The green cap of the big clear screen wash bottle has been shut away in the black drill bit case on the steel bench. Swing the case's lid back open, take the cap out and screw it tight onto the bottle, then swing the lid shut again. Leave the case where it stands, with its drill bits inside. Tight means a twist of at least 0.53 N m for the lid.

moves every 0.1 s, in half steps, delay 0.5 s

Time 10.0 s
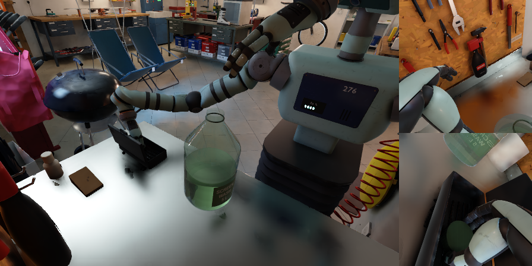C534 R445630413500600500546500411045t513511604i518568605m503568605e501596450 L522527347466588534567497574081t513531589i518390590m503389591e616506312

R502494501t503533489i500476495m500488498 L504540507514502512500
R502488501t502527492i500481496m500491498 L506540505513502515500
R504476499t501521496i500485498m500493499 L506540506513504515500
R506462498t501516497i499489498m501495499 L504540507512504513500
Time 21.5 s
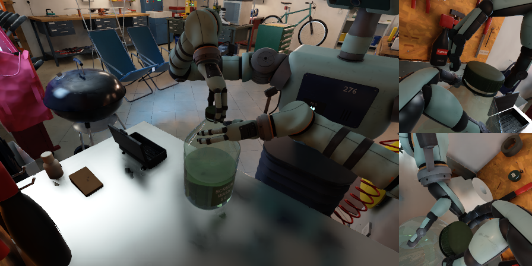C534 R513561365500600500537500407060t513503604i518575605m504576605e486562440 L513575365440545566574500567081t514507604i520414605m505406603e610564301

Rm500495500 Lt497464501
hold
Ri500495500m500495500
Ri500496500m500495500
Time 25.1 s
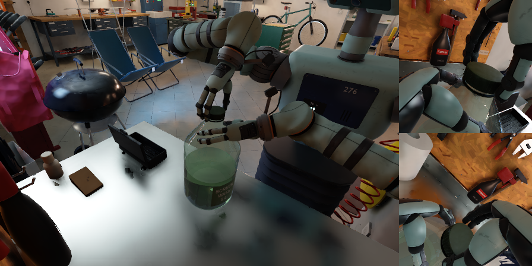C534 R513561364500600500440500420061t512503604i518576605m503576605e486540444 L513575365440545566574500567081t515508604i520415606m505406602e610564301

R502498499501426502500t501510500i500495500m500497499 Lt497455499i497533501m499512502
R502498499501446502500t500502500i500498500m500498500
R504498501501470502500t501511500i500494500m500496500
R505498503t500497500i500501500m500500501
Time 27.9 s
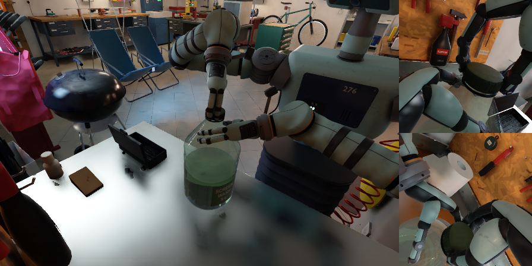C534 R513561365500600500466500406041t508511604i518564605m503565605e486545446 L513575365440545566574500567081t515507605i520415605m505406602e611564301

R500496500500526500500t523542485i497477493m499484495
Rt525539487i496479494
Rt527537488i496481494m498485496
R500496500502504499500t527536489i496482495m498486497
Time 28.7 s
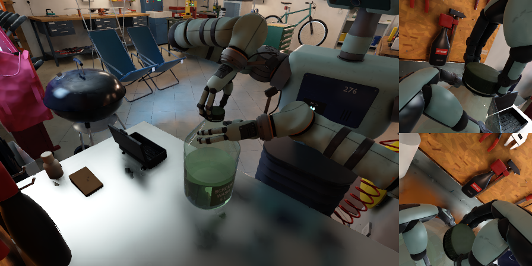C534 R513561364500600499421499438040t500512603i519563605m505566605e488531438 L513575365441545567575500566081t515507605i520415606m506406602e611563301

Rt501536484i499474490m500478493
Rt488515495i500480493m501484496 Lt499463501i496522502m497513502
Rt488495507i501487496m501489498 Lt500455500i496525501m497514502
R505494509t491466515i502511503m501506502 Lt500451499i496527501m497514502
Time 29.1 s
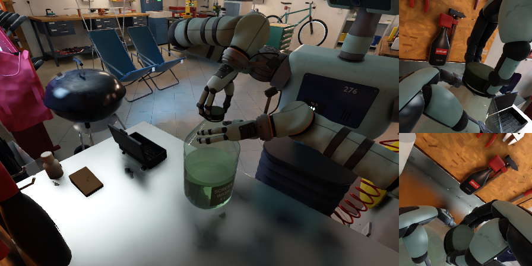C534 R513561364500600500415500447031t524519603i517560605m503565605e488529435 L513575365441545567575500566081t515507605i521415606m506406602e610563301

R504484505t490464513i502520503m501513502
R503476503t490473511i502513503m501505502 Lt500451499
R504474505499500498500t488464509i502508501m500505501
R502478508499496498500t486459504i501505500m500506500
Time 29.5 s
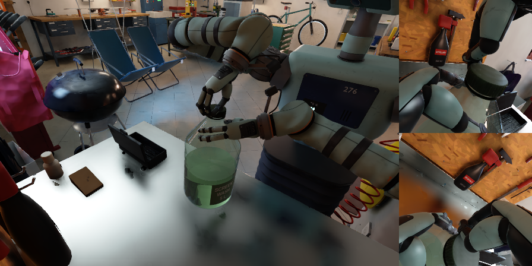C534 R512561363499600500413499451000t523552591i515549603m503554604e488528434 L514575366440545567575501566081t515510604i521419607m507409603e610564302

R501484504500482500500t496475500i500510499m500512499 Lt497460500i497525502
R501492502501468502500t500484499i500514499m500515499 Lt496464501i497522502m499513502
R501498504500464500500i500512499m500512499 Lt496467502m499512502
R503498503500462500500e491540519 Lt495469502i497521502
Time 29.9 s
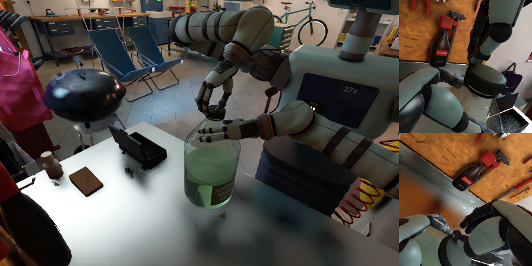C534 R513557363500600500413500451026t515525604i518565606m504563606e489525434 L514575365440545566574501567081t517506605i521417606m506408604e610564301

R503498503500462500500t501499500 Lt495469502i497520502m499512501
R501498504500462500500 Lt495470502m499511501
R501498504500462500500 Lt495471502i497519502
R501498502500464500500 Lt494472502
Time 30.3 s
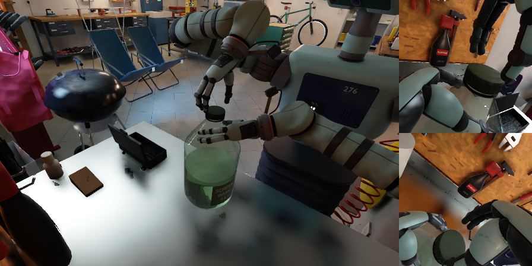C534 R513555364500600500424500435066t512499604i518578605m504577605e488530439 L514575365440545566574501567081t517506605i521416606m506408604e611564301

R502498501502464499500 Lt494473502i497518502
R503498503502462499500e497534505 Lm499510502
R503498503500462500500 Lt494473502
R501498502500466500500
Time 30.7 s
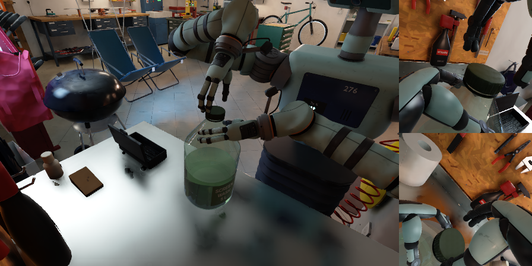C534 R513555365499600500447499415070t513498604i518581605m504580605e487537443 L514575365440545566574501567081t517507605i521416606m506408603e611564301

R501498502500480500500 Lt493475502i498517502
Lt493476502
Lt493477502i498516502m499509501
Lt493478502i497515502
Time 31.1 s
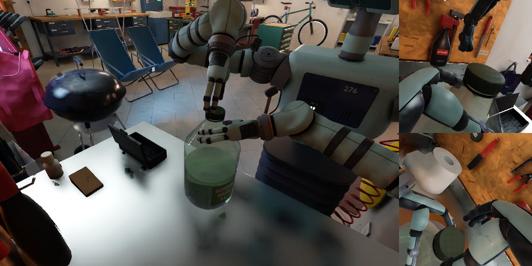C534 R513555365500600500473500404070t513498604i518581605m504580605e486544446 L513575365440545566574500567081t517507605i520416606m506407603e611564301

R502500499t500502500i499498500m500499500 Lt492479502i497514502m499508501
R504508499t500510501i499494501m500497500 Lt492480502
R506516498t500505500i500496500 Li498513502
R506520498t500510501i500494501m500497501 Lt492481502
R504520499t501519499i500487500m500493500e499524496
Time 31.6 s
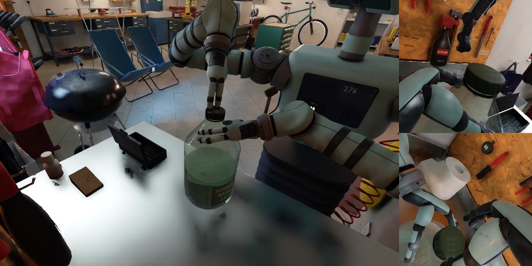C534 R513555366500600500482500402070t513498604i518581605m504580605e486546446 L513575365440545566574500567081t517507604i521416606m506408603e610564301

R504514501t500502500i500499500m500499500e500518494 Lm499507501
R504508499t500512499i500493500m500495500 Lt492482502i498512502
Rt500493499i500505499m499500500
Rm500499500
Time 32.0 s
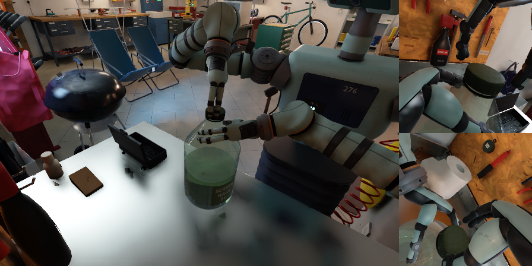C534 R513559365500600500482500402059t513504605i518576605m504577605e486548446 L513575365440545566574500567081t516507604i521416606m506408603e610564301

Rt500498500i500498500m500497500
Rt499500500i500495500m500495500
Rt500501500m500495500
Ri500495500m500495500
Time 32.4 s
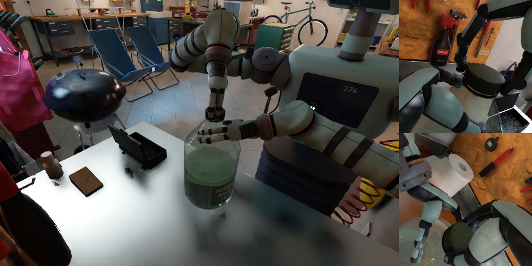C534 R514562365500600500482500402048t513510605i518569606m503573605e486551446 L513575365440545566574500567081t516507604i521416606m506407603e610564301

Ri500495500m500495500
Ri501500500m500495500
Rt500502500i500499500m500499500
Rt501515499i500491499m500496499 Lt491483502
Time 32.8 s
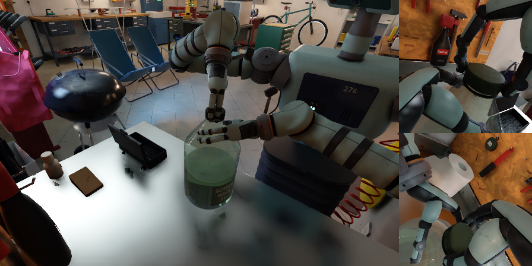C534 R514562365500600500482500402049t513507604i518567605m503569605e486551446 L513575365440545566574500567081t516507604i521416606m506408603e610564301

Rt502531494i499481496m500491497
Rt504542487i499473492m500486496
R502498501500506500500t503540487m501486496
R500496500500526500500t503541485i499471490m501483495
R500498500500544500500t503537488i499473492m501484496
R500498500500552500500t505539486i498473491m500483495
R498496501500550500500t509541485i497473490
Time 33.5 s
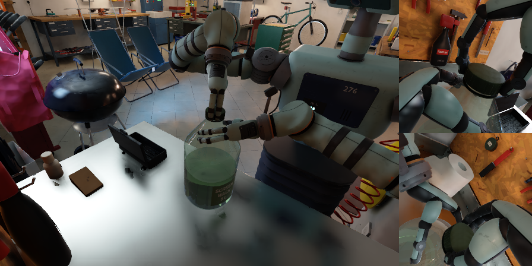C534 R514562365500600500482500402042t513510604i518565605m503566605e486551446 L513575365440545566574500567081t516508604i521416606m506408603e610564301

R496496501499532502500t513541485i497474491m499482494
Rt517542485
Rt519542485
Rt520542485
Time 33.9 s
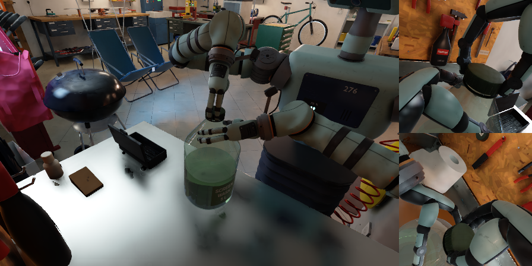C534 R514562365500600500460500408040t507511604i520563605m504566605e486543445 L513575365440545566574500567081t516507604i521416606m506407603e610564302

R497496503500508500500
R497496503502520499500t521542484
R495496506502528499500 Lt492484502
R497496505500520500500t522543483
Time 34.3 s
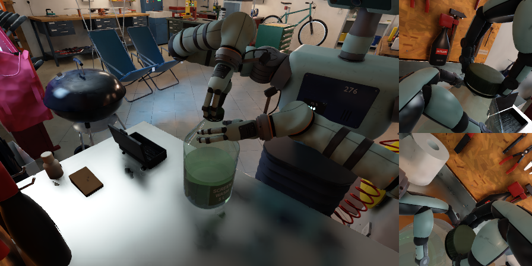C534 R514562365500600499445499417040t502511603i519561605m504566605e486540443 L513575365441545567575500566081t515507604i522416606m507407603e610563302

Rt523543483m499481494
Lt493484502
Rt524543483
Rt518532492i498482495m499487497 Lt495489502i497509502m498505501
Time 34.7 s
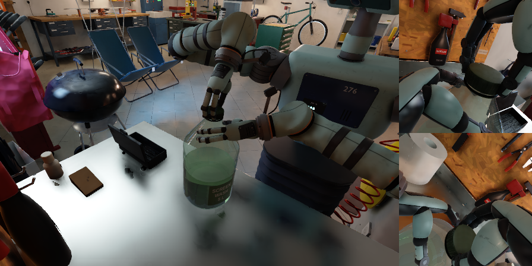C534 R514562365500600500439500421040t503511603i519561605m504566605e487537442 L513575365441545567575500566081t515507604i522417606m507407603e610563301

Rt506510500i499494499m499496499 Lt499497501i499502501m499502501
Rt499500500i500501500m500501500 Lt500501500i500499500m500499500
Rt500499500i499501500m500501500 Lt499501500i500499500m500498499
Rt500499500i499502500m500502500 Lt498501500i499499500m500498498
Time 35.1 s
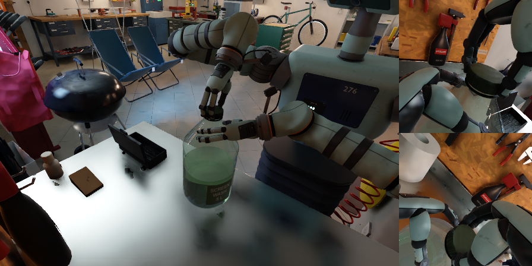C534 R513562365500600500436500423040t503512604i519561605m505566605e487537442 L513575365441545567575500566081t515507604i522417606m507407603e610563301

Rt501498500i499502500m500502500 Lt498501500i499499500m499498498
Rt503494500i499506500m500506500 Lt498505497i498493496m498494495
Rt507491500i499512500m499510500 Lt496511494i496489494m497491494
Rt508495501i498513500m499508500 Lt496511494i496489493m496493496
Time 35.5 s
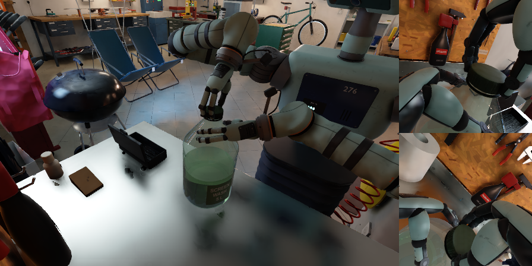C534 R513562365500600500435500424044t502509604i520563605m505568605e487537442 L513575365441545567575500566081t517509604i524414605m508406603e610564301

R504498499t506499501i499506500m499503500 Lt498505497i495490493m497498500
R504496499t504500501i499502500 Lt499502498i497492493m498497498
R504490499i500499500m500498500 Lt500507494i498490492m499493494
R502482501t502500500 Lt500511491i500489492
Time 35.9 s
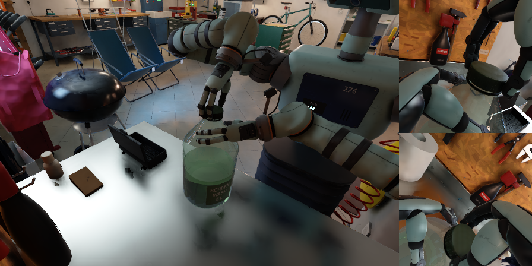C534 R513562365500600500434500425055t505504604i519570606m505574606e487536442 L513576365440545566574500567081t515514602i522409604m506400598e610564302

R499472502 Li500492494
R492464507e502494506
R475464514 Lt500502498
R455468522 L504496501
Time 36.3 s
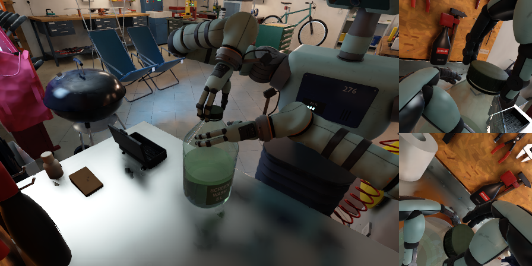C534 R513561365500600500434500425062t511502605i518577606m504577606e487536442 L513576365440545566574500567081t513522597i518398595m503394595e610564302

R435478533 L506492498
R422488539501498502500 L507484496
R420500539t500506500i500497500m500498499e517516568 L510470493
R422514539501498502500t500501500i500499500m500499500 L514458490
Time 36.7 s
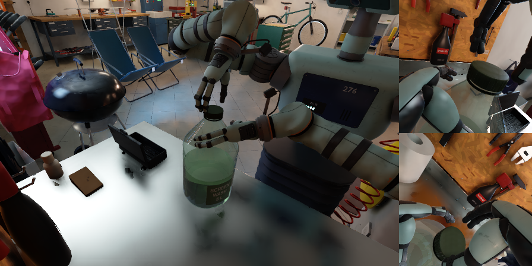C534 R509554367500600500434500425061t512502605i518576606m504576606e487534445 L513576365440545566574500567081t513531590i518390590m503390591e610564302

R427534535t500509500i500494500m500497500 L513446488
R434548531t500499500i500499500m500499500 L512436490e505444490
R439558531 L512432492
R439566531500498500500t500497500e520504538 L509428495
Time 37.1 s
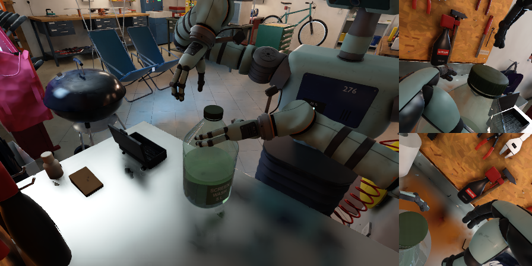C534 R492552375500600500435500424060t513503605i518576606m504576605e491536460 L514573364440545566574500567081t513531589i518390590m503390591e611562300

R439568531e503542524 L507426496
R437568534 L507428496
R437568534501500502500m500499500 L507434496
R439566531501498502500 L507444496
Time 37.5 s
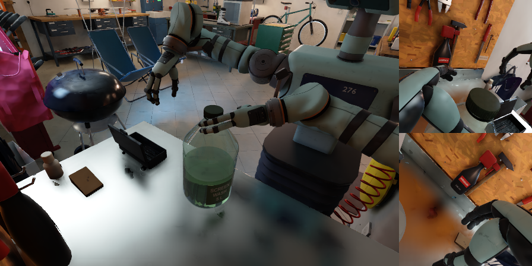C534 R476563382500600500435500424054t513506605i518573606m504574605e497533472 L516560362440545566574500567081t513531589i518390589m503390591e613551298

R437560532 L507460496
R437554532 L506476498
R439542531 L504488499
R446532527 L504494501
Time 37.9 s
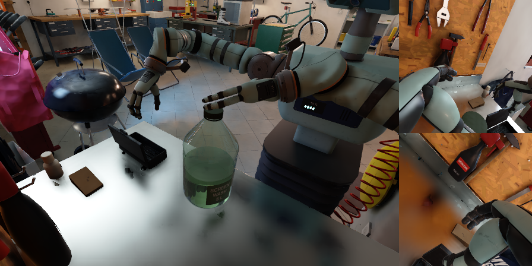C534 R461578388500600500437500423056t513505605i518573606m504574605e498545477 L517545361440545566574500567081t513531589i518390589m503390591e614539298

R464520518
R482510510
R493502504501498502500
hold
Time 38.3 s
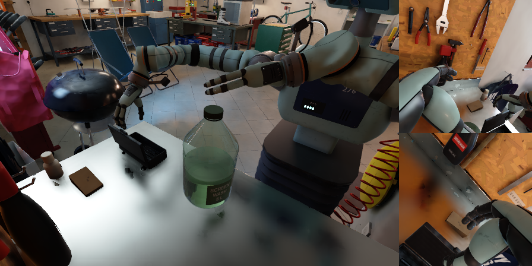C534 R446590396500600500437500422055t513505605i518573606m504573605e497556477 L517539360440545566574500567081t513531589i518390589m503390591e615535298

R504496501500500500500
hold
R504498501
R504504501
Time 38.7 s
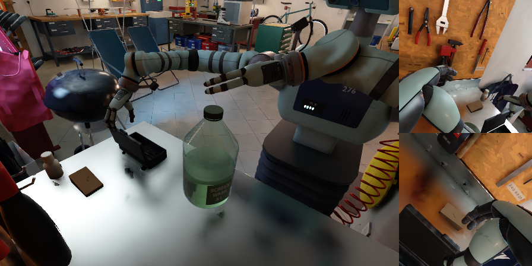C534 R439594398500600500438500422055t513505605i518573606m504573605e497559476 L517539360440545566574500567081t513531589i518390589m503390591e615535298

R507512502
R511526507
R512536511
R515534516e512526513
R522526523e517520520
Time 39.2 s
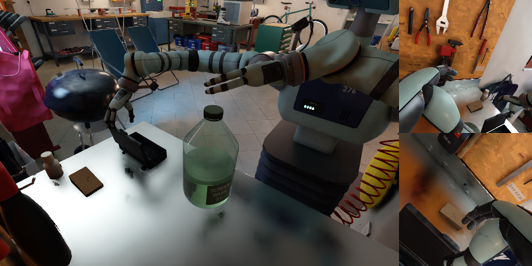C534 R439594398500600500438500422055t513505605i518573606m504573605e497560476 L518539360440545566574500567081t513531589i518390589m503390591e615535298

R528512531e522506531
R535502537
R538500543
R539504546m499500500
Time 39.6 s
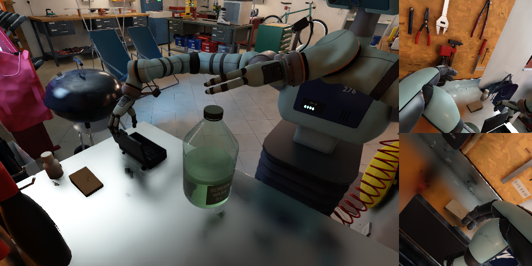C534 R441602401500600500438500422055t513505605i518573606m504573605e499564478 L518539360440545566574500567081t513531589i518390589m503390591e615535298

R539514546
R538524543
R535532537
R529536533
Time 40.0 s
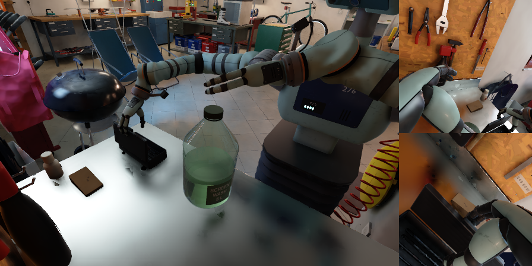C534 R448604409499600499438499422056t513505605i518573606m504573605e505565487 L518539360440545566574500567081t513531589i518390589m503390591e615535298

R522536525
R515534516
R512528511
R508520506e508518500
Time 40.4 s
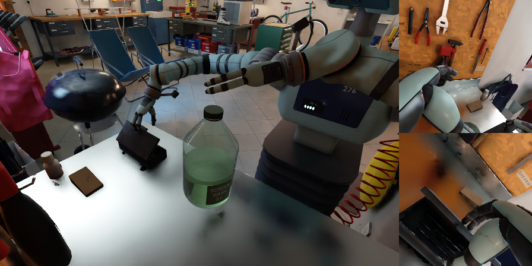C534 R456610418499600499438499422056t513505605i518574606m503573605e515570495 L518539361440545566574500567081t513531589i518390589m503390591e615535298

R505512503e503514497
R502504501e501508498
R502502501
R502500501i500499500m501500501
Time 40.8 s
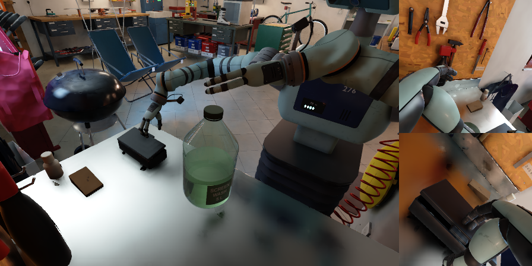C534 R459618423500600500438500422056t513505605i518573606m503573605e520574498 L518539360440545566574500567081t513531589i518390589m503390591e615535298

R502492501
R502478501 L502498499
R502452499
R504432499
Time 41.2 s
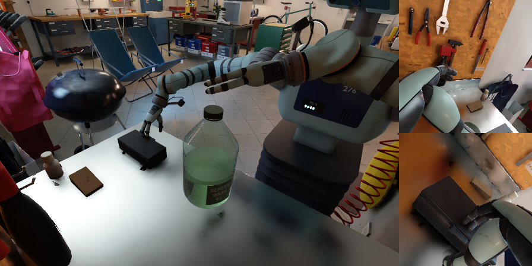C534 R459620423499600499438499422056t513505605i518574605m503573605e520576498 L518539360440545566574500567081t513531589i518390589m503390591e615535298

R504418501
R504412501
R504420499
R502432499
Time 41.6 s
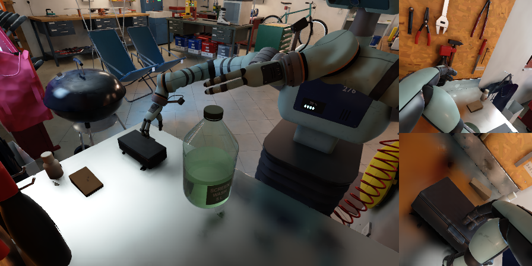C534 R459615423500600500438500422055t513505605i518573605m504573606e520573498 L517539360440545566574500567081t513531589i518390589m503390591e615535298

R502450499
R504470499
hold
R502492501
